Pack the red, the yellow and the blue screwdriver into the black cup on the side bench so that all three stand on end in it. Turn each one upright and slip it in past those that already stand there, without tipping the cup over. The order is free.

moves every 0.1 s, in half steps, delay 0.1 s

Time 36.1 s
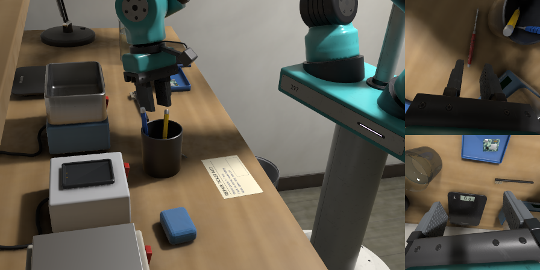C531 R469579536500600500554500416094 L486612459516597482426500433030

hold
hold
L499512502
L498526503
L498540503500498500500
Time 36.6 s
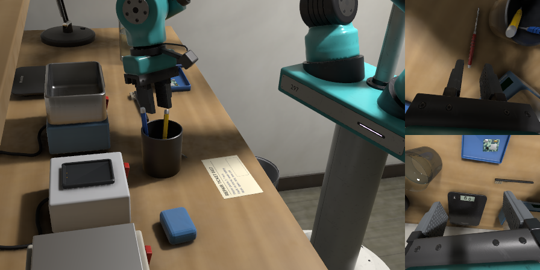C531 R469579536500600500554500416094 L486613459516597482426500433030

L496548502
L497552501
L500548500
L501536498
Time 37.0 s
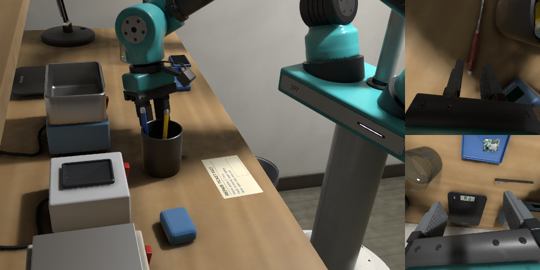C531 R469579536500600500554500416094 L485623460516597482427500432030

L501522498
hold
L500502500
L500500500500500500470
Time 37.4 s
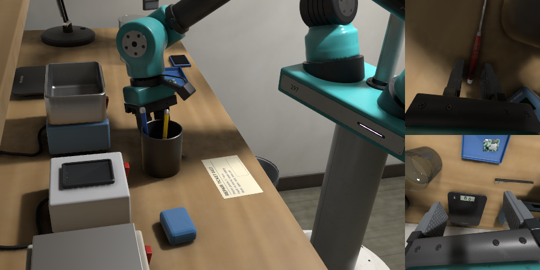C531 R469579536500600500554500416094 L486629460516597482427500432030

hold
hold
hold
hold
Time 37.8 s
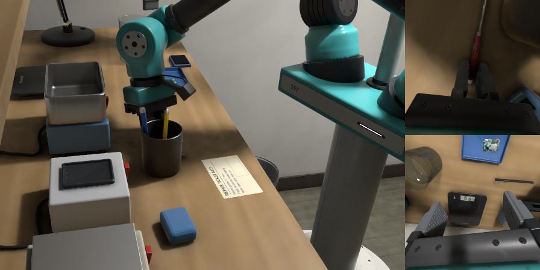C531 R469579536500600500554500416094 L486629460516597482427500432012

hold
hold
hold
L500484500
L503466499502498501500
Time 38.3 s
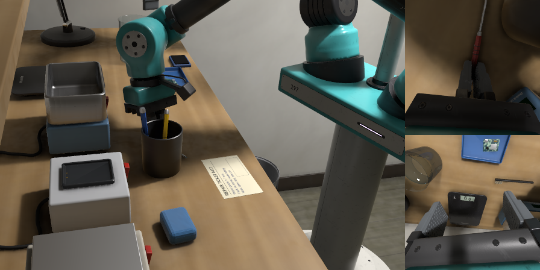C531 R469579536500600500554500416094 L486629460516597482427500432008

L505444496508496510500
L506432492513492520500
L508430488517490525500
L508440488518488527500
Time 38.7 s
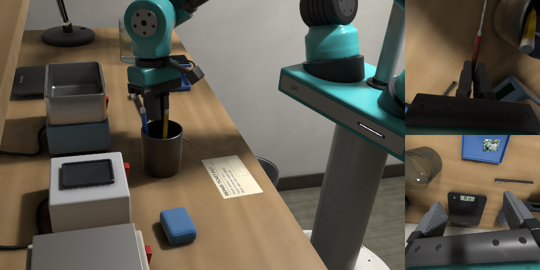C531 R469579536500600500554500416094 L487616458506599489430497429008

L507444486521488530500
L507448486521488530500
L508448484521488530500
L507448483519488529500
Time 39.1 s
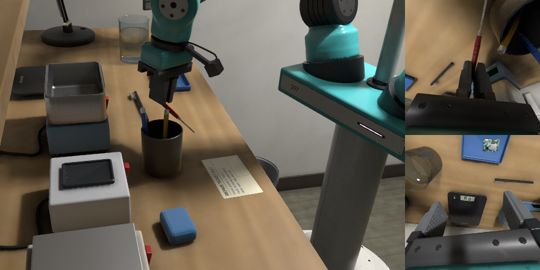C531 R469579536500600500554500416094 L488604456484599503438493422008

L507448478521488530500
L505450477521488530500
L504452476521490530500
L502456475519490529500
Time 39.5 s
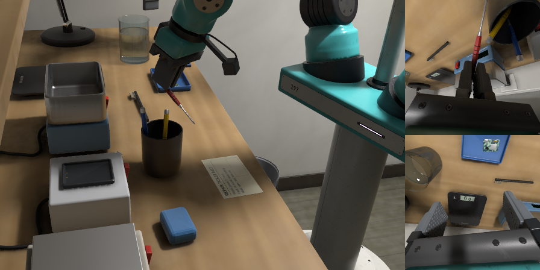C531 R469579536500600500554500416094 L490593451461591515448491415008

L502456472519488529500
L499458473521488530500
L497464472521488530500
L495468471519488529500
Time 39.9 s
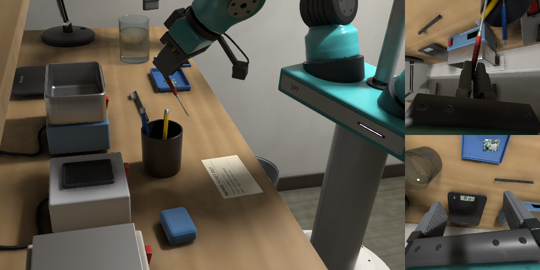C531 R469579536500600500554500416094 L490584445440577522457493410008

L494470470521490530500
L490474467521490530500
L485476464520488532500
L484480463519488529500
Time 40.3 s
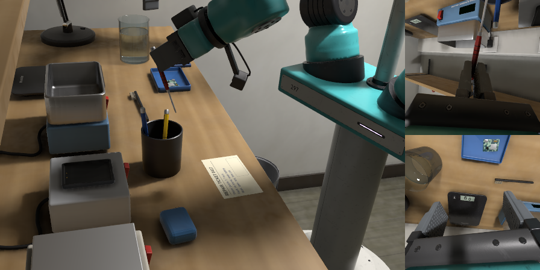C531 R469579536500600500554500416094 L488578438422558526467497406008

L481486459516492523500
L479492462510496514500
L488496475504498508500
hold
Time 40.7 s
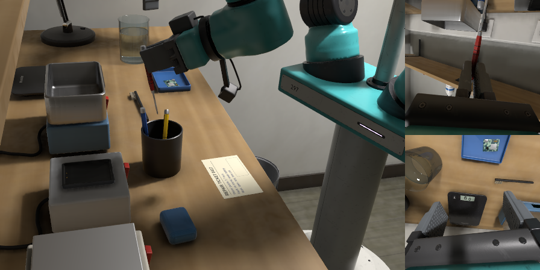C531 R469579536500600500554500416094 L484575430414543526472502404008

hold
L499502502
hold
hold
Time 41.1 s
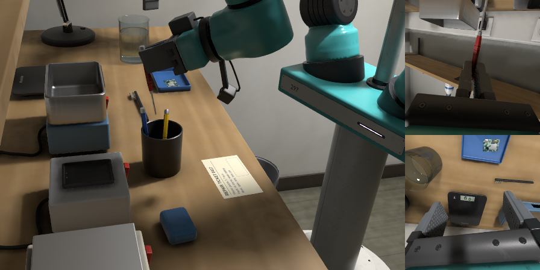C531 R469579536500600500554500416094 L484575430413543526473502404008

L508500496503498507500
L514504493507496514500
L517514489512494522500
L515526488512492525500
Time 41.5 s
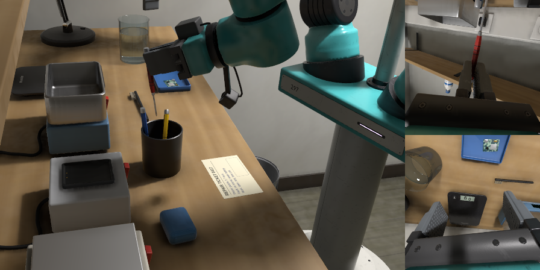C531 R469579536500600500554500416094 L486576429410535525475503403008

L512552489508494517500
L509576494
L504584498
L501578498
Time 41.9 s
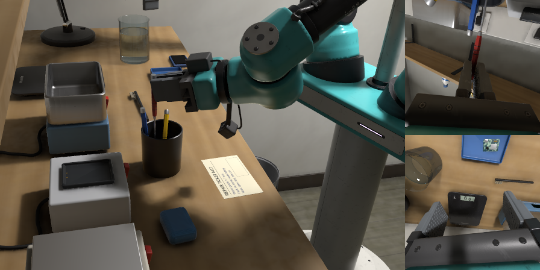C531 R469579536500600500554500416094 L488588427406525523478505403008

L500566500
L500552500
L500534500
L500520500500500500522
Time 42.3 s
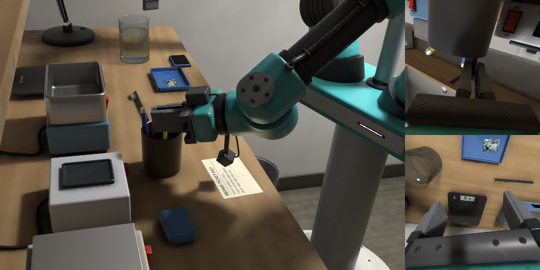C531 R469579536500600500554500416094 L488601427406525523478505403008

L500508500
hold
hold
hold
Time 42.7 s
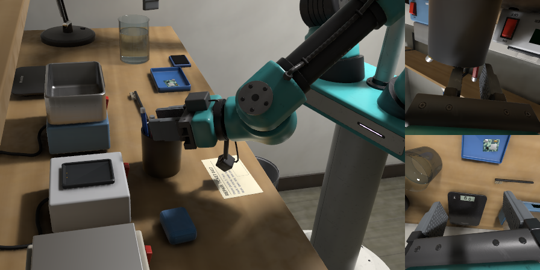C531 R469579536500600500554500416094 L488603427406525523478505403030

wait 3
L516484498
L534464496500500500526
L550440500
L560426506
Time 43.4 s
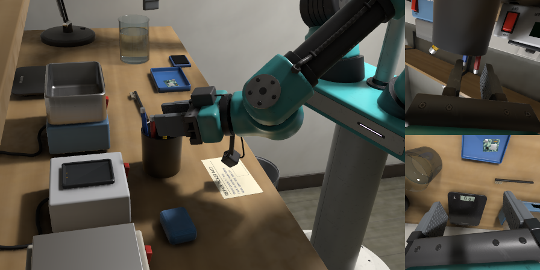C531 R469579536500600500554500416094 L492599426406525523478505403036

L563420513
L556428517
L542444516
L527466510
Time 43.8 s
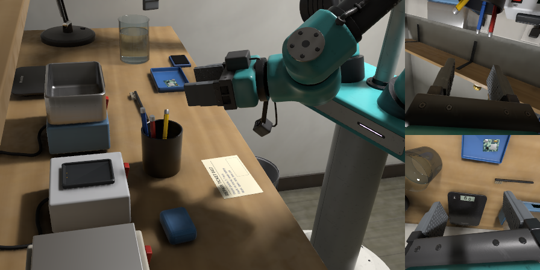C531 R469579536500600500554500416094 L505583429406525522478505403056

L513482506
hold
hold
hold
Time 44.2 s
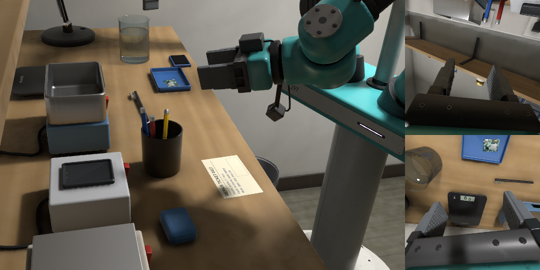C531 R469579536500600500554500416094 L508578431406525523478505403056

hold
hold
hold
hold
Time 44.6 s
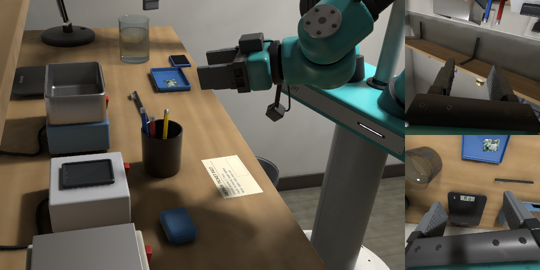C531 R469579536500600500554500416094 L508578431406525523478505403056

hold
hold
hold
hold
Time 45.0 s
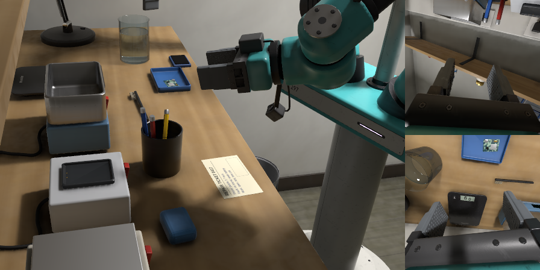C531 R469579536500600500554500416094 L508578431406525523478505403056

done
